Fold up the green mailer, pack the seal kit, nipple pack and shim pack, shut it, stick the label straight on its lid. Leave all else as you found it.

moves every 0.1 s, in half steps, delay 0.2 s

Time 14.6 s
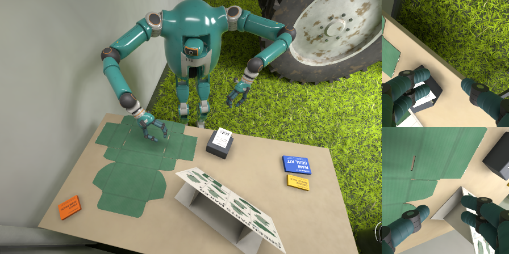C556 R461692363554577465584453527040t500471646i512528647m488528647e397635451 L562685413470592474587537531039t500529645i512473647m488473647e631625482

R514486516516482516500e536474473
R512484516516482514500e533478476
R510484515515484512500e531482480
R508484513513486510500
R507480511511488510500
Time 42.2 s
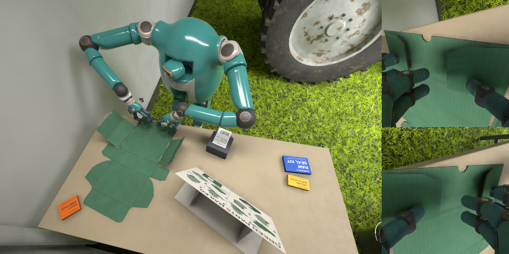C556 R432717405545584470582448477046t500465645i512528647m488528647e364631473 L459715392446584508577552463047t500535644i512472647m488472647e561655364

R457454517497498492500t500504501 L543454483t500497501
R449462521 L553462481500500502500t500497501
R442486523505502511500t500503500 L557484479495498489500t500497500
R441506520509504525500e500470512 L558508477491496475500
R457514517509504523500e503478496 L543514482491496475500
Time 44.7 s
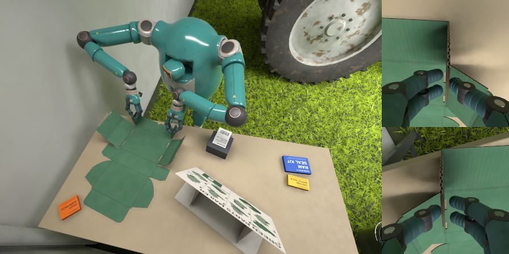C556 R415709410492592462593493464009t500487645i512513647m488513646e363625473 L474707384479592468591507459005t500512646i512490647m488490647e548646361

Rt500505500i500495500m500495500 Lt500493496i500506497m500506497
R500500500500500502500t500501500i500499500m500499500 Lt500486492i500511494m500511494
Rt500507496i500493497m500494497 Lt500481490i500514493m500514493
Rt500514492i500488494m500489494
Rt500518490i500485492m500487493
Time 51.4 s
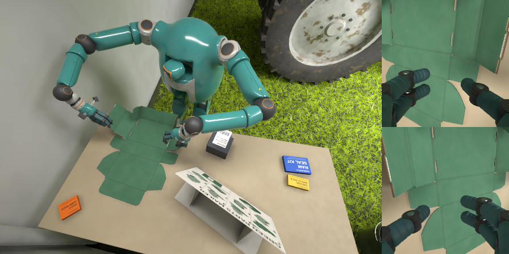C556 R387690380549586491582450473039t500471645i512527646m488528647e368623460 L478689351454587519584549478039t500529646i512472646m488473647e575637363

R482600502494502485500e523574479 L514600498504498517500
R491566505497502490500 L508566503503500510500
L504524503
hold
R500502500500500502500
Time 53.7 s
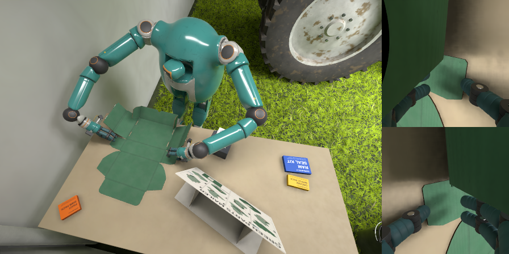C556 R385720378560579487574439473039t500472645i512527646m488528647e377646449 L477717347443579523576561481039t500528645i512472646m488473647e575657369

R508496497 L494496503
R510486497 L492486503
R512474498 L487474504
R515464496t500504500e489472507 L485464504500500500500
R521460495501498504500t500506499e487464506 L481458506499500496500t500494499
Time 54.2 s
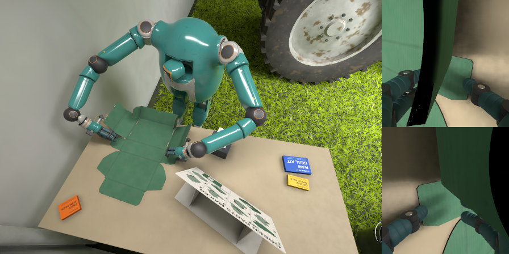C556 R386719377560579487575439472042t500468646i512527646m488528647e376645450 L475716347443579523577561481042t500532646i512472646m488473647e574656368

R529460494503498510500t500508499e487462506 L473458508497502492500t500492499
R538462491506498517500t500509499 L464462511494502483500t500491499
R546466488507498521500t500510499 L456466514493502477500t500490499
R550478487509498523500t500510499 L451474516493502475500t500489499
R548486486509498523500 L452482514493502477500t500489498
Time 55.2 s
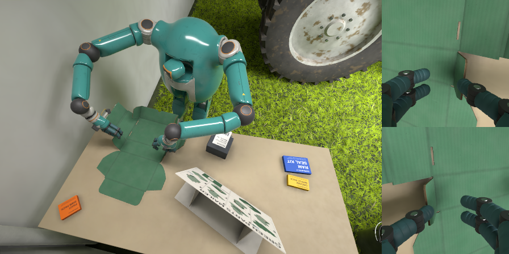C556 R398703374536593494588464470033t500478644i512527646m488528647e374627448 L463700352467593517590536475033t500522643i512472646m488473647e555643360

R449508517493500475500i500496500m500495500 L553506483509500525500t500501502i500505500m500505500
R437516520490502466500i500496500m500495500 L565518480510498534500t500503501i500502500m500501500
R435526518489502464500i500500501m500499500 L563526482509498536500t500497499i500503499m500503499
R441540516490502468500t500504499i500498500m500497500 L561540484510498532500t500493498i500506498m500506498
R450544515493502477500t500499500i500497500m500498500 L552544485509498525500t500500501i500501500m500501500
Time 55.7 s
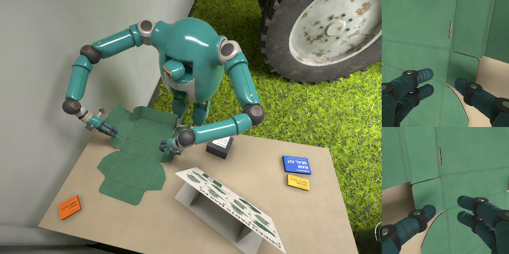C556 R390705376551586490581449471026t500479646i512523646m488522647e371633453 L472702348453586521583551478026t500521645i512477647m488478647e570646363

R470530510496500487500t500499500i500497500 L531530492504498515500t500498500i500503500m500503500
R489512505 L510512497t500504501i500500501m500499501
hold
Lt500503501
L500502502
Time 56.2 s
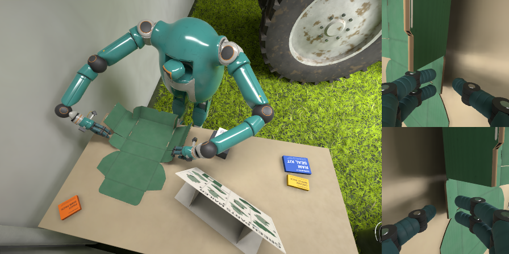C556 R380713380565574485570433474023t500479645i512520647m488520646e375645450 L482709345437574524572567482020t500518645i512480646m488481646e582654371

hold
R510506497t500505500i500495500m500495500 L490506503t500495500i500505500m500505500
R527514494e498500502 L473514508
R538522491500502498500t500505500i500495500m500495500e500504502 L462522511502502500500t500495500i500505500m500505500
R540522489t500503499i500498499m500498499e500508502 L458522511t500498499i500501499m500502499
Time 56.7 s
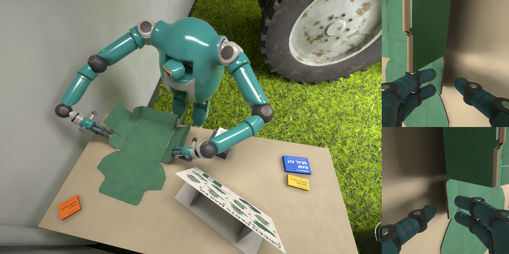C556 R381713379565574485570434474021t500480645i512519647m488519647e376645450 L482710346437574524572567482022t500520646i512481646m488481647e581654371

R533518492t500509497i500493498m500493498 L467516508t500492497i500506498m500506498
R517510496t500517493i500487495m500487495 L485508504t500495500i500504500m500505500
Rt500522488i500482492m500482492 Lt500497501m500503501
Rt500517490 Lt500498501i500502501m500503501
Rt500517491i500486494m500484493 Lt500496500i500504500m500504500
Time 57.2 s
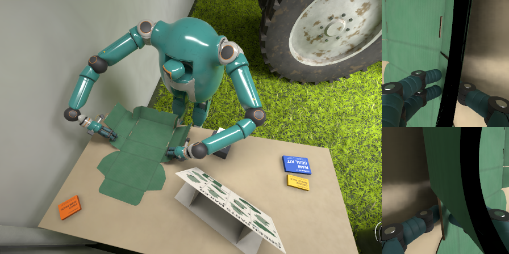C556 R389718377565574485569433473001t500492643i512509645m488510645e375646451 L473714348437574525572567482006t500511644i512488645m488489646e575658369

Lt500495500i500504500m500505500
Lt500501500i500504500m500500499
Li500504500m500500499
Lt500492496i500504498m500507497
Lt500481491i500510495m500514495
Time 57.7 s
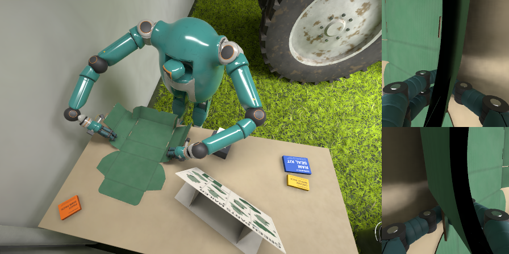C556 R389717377566574484569433473000t500493642i512507644m488508644e376646451 L473714348437574525572567482001t500510646i512492647m488491647e575658369

Lt500474486i500516492m500519492
Lt500475486i500517491m500520491
Lm500520490
hold
R510494497504500513500 L489494505496502487500
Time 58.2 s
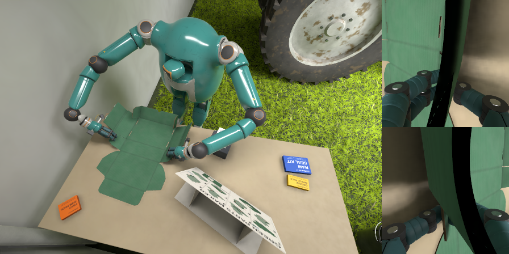C556 R389718377566574485569433473000t500493642i512507644m488508645e376646451 L473714348437574525572567482000t500507645i512493646m488492646e575658369

R529480492511498536500 L470480510489502464500
R544474488515496550500 L454472514485504450500
R552478485517496555500 L446476515483504443500e381436458
R542488485514500544500 L453486504486504454500
R522496485509504523500 L468498484491508477500
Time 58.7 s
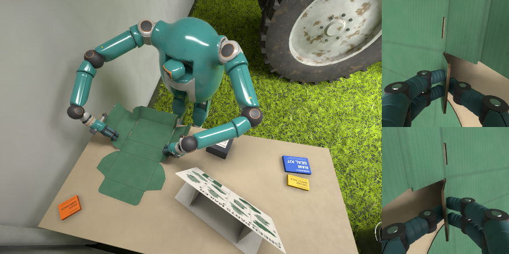C556 R393714376548587491582452471000t500493642i512507644m488508644e373636451 L469710350455587520584549477000t500507645i512493646m488493646e565650364

R504502486505508509500 L480502469495510491500t500478488i500518491m500520490
R498502484502510502500 L483504463499510496500
R498502484500510502500 L481504463498510498500
R498504484500508502500 L483504463498510498500
R500502484502508502500 L482504465498508498500
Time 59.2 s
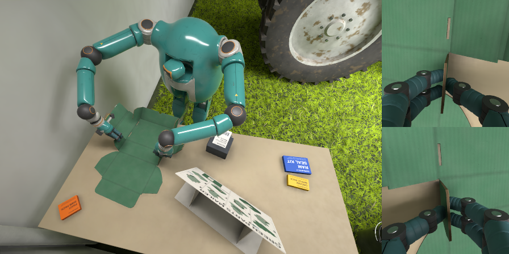C556 R398712372528596496589472464000t500494642i512508645m488508645e376629444 L461708346476596516590528468000t500506644i512493646m488492646e546644360

R500502484502510502500e510494485 L482504465498508498500
R515506478505508511500t500515492i500485492e522488469 L471508478496508487500
R544510472512502528500 L449512505486506470500
R550510472514498528500t500507497i500492497m500492497 L445512519486504470500t500489495i500509496m500511496
R533504480505498511500t500499500i500499500m500499500 L464512513493502489500t500501500i500501500m500501500
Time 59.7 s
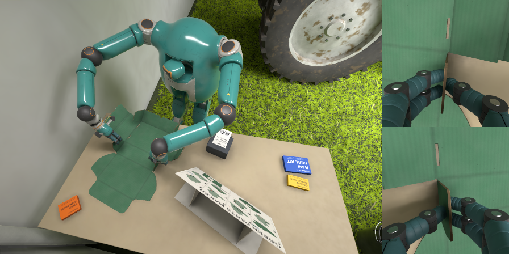C556 R398712368524597496587477457000t500494642i512508645m488508645e380628440 L456708338482597516589524460000t500506644i512493646m488492646e534643361

R516494486495500495500t500498500i500500499m500501499 L483504504501498506500t500503500i500500499m500499499
R515490492494502487500 L489496505504498513500t500504501i500500499m500499499
R515496494492502483500i500499499m500500499 L487496506508500517500t500501501i500502499m500501499
R515504494489500476500t500499500i500500499m500501500 L485504508511498524500t500500499i500500499m500500499
R515510494488500472500t500492502i500507500m500507501 L483510508514498528500t500509499i500491499m500490499
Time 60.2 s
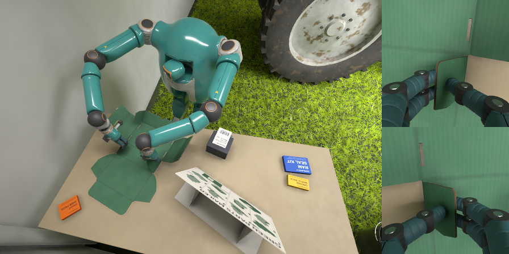C556 R406712364516599500589485456002t500491642i512511646m488510645e385627433 L448709341489599512590515458003t500510645i512489647m488489647e522642364

R515508492486502470500t500490502i500509500m500509501 L483510508514498530500t500510499i500490498m500489499
R515508492486502472500t500488501i500512500m500513500 L485508508514498528500i500492499
R513510494487502476500t500484501i500513500m500513500 L487510506513498524500t500513500i500489500m500489500
R511512493490502481500t500485501i500508500m500508500 L487512506510498519500t500513500i500492501m500493501
R511512493494500483500t500488501 L489514507506498515500t500512500
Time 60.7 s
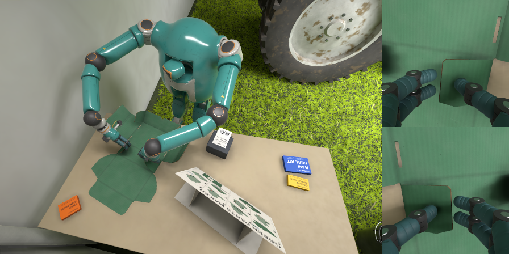C556 R411713362539591488581460458024t500479645i512520646m488520646e381635439 L444710343466591523584540463025t500521645i512480646m488479646e530648364

R511514495495500489500e504516501 L489514505505500511500e503512504
R511516495497500496500e504510497 L491516505503500506500e496506503
R506514497t500499500e506508497 L494512503t500501501
R504510499500500498500t500502500e504506497 L496508501t500499501
R491490505499500496500t500504500 L506490497502500502500t500497501
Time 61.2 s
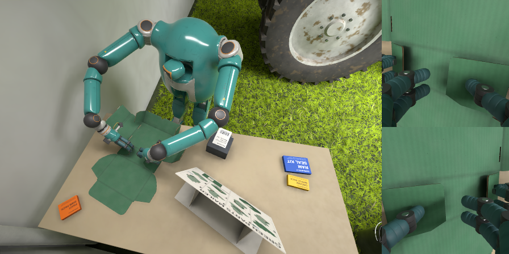C556 R414716360550585482575447460048t500463646i512528646m488528646e382641440 L440713345455585528578553467046t500535645i512473647m488472647e531653365

R476466513495500491500t500505500 L524466489505500509500t500496500
R459452521495500491500t500504500 L541454479505500509500t500496500
R450462526500500498500t500504500 L554462477502500502500t500497500
R446484527507500509500 L556482475495500489500
R442504527511500522500 L556506471489502476500t500498500
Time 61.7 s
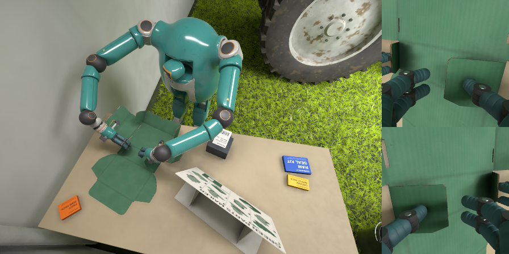C556 R408710363554582480572443461043t500468646i512528646m488528646e376638446 L446706342451582530576557468041t500531645i512472647m488472647e540651363

R455512520511498524500 L543514478489502476500t500499500
R479508509506498513500t500501500 L522508489
hold
L500500500
hold
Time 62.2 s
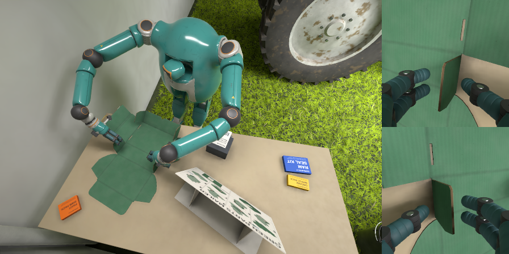C556 R397710368542590487580456459040t500471646i512528646m488528646e375634447 L457707337463589524582544464040t500529645i512472647m488472647e542648361

hold
hold
R502502500
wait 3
R502496502507500505500t500505500i500493501m500492501e506484489 L491460505494502497500
R503494504513500512500i500490501m500491501 L480426515488504496500
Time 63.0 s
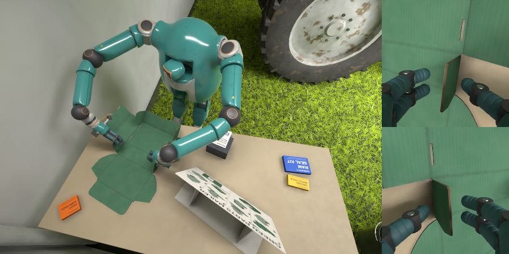C556 R398710368542590487580456459040t500471646i512528646m488528646e375634447 L457707337463589524582544464040t500529645i512472647m488472647e542648361

R504490503514500514500t500505500i500496500m500495500 L461432535484504500500
R505496505517500512500t500505500i500495500m500496500 L448470558484502502500e488478496
R504494503516498514500t500503499i500497499m500497499 L444498573485502508500
R502492502516498514500t500507498i500493498m500493498 L453518580488502515500
R504494503515500512500t500505500i500495500m500495500 L468538587493502519500
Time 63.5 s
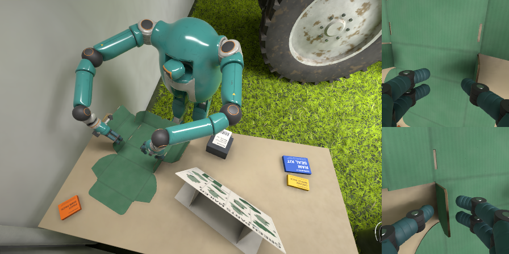C556 R398709369534594496583468455027t500477646i512521647m488521647e378630442 L449695344464592515582539458040t500529645i512472647m488472647e541641360

R506496501513498512500 L480548588497502524500
R506502501510498513500t500503501i500497501m500497501 L484552589497502524500
R506504499508498513500t500504500i500496500m500497500 L484552587499502524500
R504506497509498511500t500506498i500495498m500495498 L490550577503504525500
R504508497507498511500t500503500i500497500m500497500 L497550564506504519500
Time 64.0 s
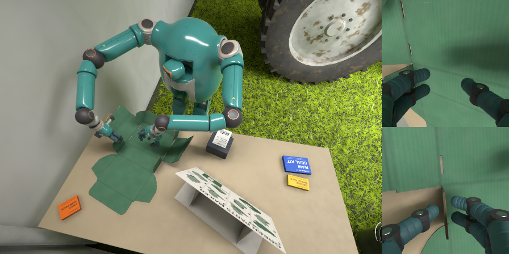C556 R399708370522597509587484453014t500484645i512515647m488514647e383628436 L440705367449585509573549453040t500529645i512472647m488472647e545651362

Rt500503501i500496501m500496501 L499536536505502511500
Rt500502501i500497501m500497501 L498520512
Rt500504500i500495500m500495500 L500514500
Rt500505500i500495500m500495500 L500514498
Rt500501499i500499499m500498499
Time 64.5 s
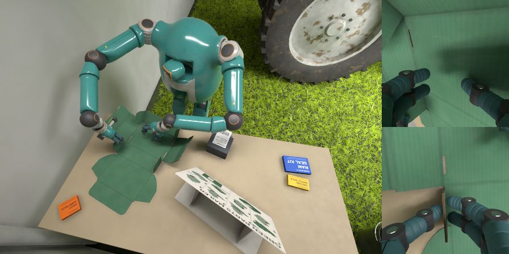C556 R400709369515598513588493454003t500489646i512509647m488509647e387627432 L438715380437577513565560453040t500529645i512472647m488472647e550663367

Rt500508496i500494497m500494497
Rt500515492i500489494m500488494
Rt500518490i500486493m500486493 Lt500503501
hold
Rt500517491m500486493
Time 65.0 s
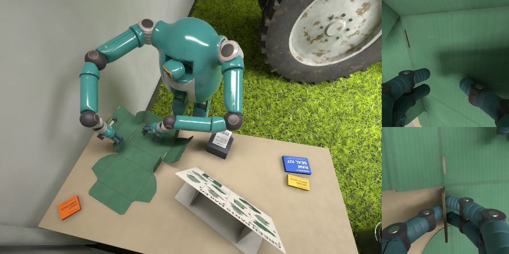C556 R400709369515598513588493454000t500491645i512507646m488507647e387627432 L439717380438577513565560453038t500527645i512472647m488472647e550663368

Lt500504501
hold
R500498500
Lt500505501
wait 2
L502506500t500506502
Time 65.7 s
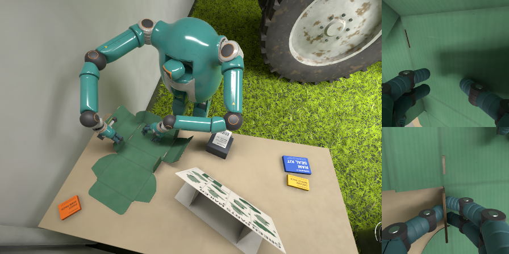C556 R400709369515598513588493454000t500492645i512506646m488506646e387627432 L438716380437577513565560453038t500528645i512472647m488472647e549663368

L502510500
hold
Lt500507501
Lt500508501
Lt500509502
R500498502498500502500
R505496511487500508500 Lt500510502
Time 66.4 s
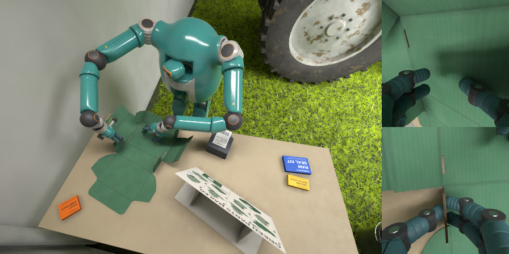C556 R400709369515598513588493454000t500492645i512506646m488506646e387627432 L438717380437577513565560453037t500526645i512472647m488472647e550664368

R509494521474500515500e453456550
R514494530465500518500 Lt500511502
R518496535461500519500 Lt500511502
R519502537459500521500 Lt500512502
R519508537459500521500
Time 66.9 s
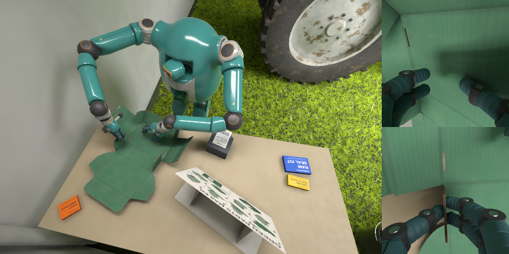C556 R401708373503600493589494455000t500492645i512506646m488506646e379620441 L438717381437577513565560453037t500527645i512472647m488472647e549664368

R521514539466500516500
R521520539477498509500 Lt500513502
R521528539
R519536539504500499500 Lt500513502
R515544536515502496500 Lt500513502
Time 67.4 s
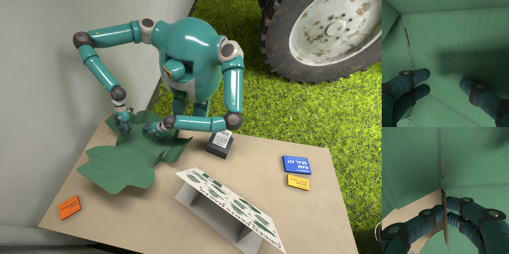C556 R406709381489592462590493458000t500492644i512507646m488506646e371616453 L438717381437577513564561453038t500527645i512472647m488472647e549664368

R512548532521500493500 Lt500514502
R508550527524500489500
R505552521526500487500t500515493i500484492m500485493e511514479
R502540512521500491500 Lt500514502
hold
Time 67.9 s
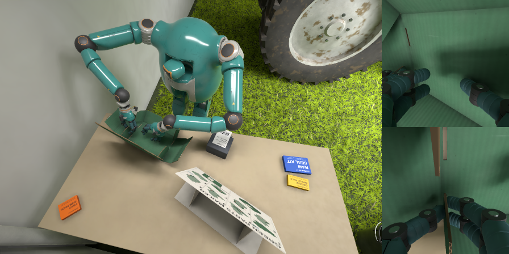C556 R411720391497597477590493457000t500493644i512507647m488507646e372621451 L438716381437577513564561453038t500528645i512472647m488472647e549664368

Lt500514502
R498508502
hold
L509478493500502498500
L515436490502502498500t500515502i500498500m500498500
L522416489516494498500t500506500i500497500m500497500e523450477
